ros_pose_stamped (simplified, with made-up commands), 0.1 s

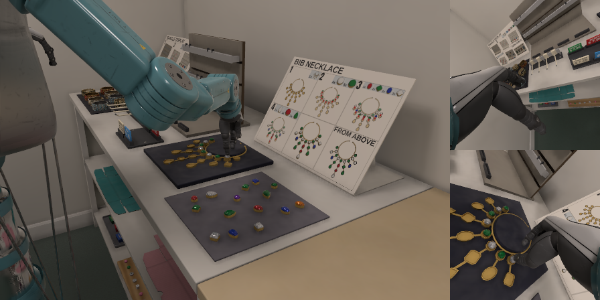R 504 -356 39, 0 0 -100, 98 17 0, 14, tips 15 27 124, 15 67 125, 6 44 73. L 372 283 238, 0 0 -100, -100 0 0, 96, tips 15 12 123, 21 -106 124, 4 -106 125. Base. Camera -297 -807 418, 80 47 -39, 51 -86 0
right_pose: {position: {x: 0.5038, y: -0.3557, z: 0.0395}, orientation: {x: -0.643, y: -0.766, z: 0.000, w: 0.002}}
right_gripper: {position: 0.0145}
right_thumb: {thumb_x: 0.0149, thumb_y: 0.0265, thumb_z: 0.1244}
right_index: {index_x: 0.0151, index_y: 0.0675, index_z: 0.1251}
right_middle: {middle_x: 0.0062, middle_y: 0.0445, middle_z: 0.0728}
left_pose: {position: {x: 0.3721, y: 0.2833, z: 0.2383}, orientation: {x: -0.707, y: 0.707, z: 0.000, w: 0.000}}
left_gripper: {position: 0.0960}
left_thumb: {thumb_x: 0.0152, thumb_y: 0.0120, thumb_z: 0.1231}
left_index: {index_x: 0.0212, index_y: -0.1057, index_z: 0.1242}
left_middle: {middle_x: 0.0041, middle_y: -0.1062, middle_z: 0.1253}
base: {forward: 0.0000, left: 0.0000, turn_left: 0.000}

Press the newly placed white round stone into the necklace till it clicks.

right_pose: {position: {x: 0.5038, y: -0.3557, z: 0.0335}, orientation: {x: -0.643, y: -0.766, z: 0.000, w: 0.001}}
right_gripper: {position: 0.0143}
right_thumb: {thumb_x: 0.0150, thumb_y: 0.0258, thumb_z: 0.1245}
right_index: {index_x: 0.0149, index_y: 0.0669, index_z: 0.1250}
right_middle: {middle_x: 0.0062, middle_y: 0.0435, middle_z: 0.0738}
left_pose: {position: {x: 0.3719, y: 0.2832, z: 0.2383}, orientation: {x: -0.707, y: 0.707, z: 0.000, w: 0.000}}
base: {forward: -0.0001, left: 0.0000, turn_left: 0.000}
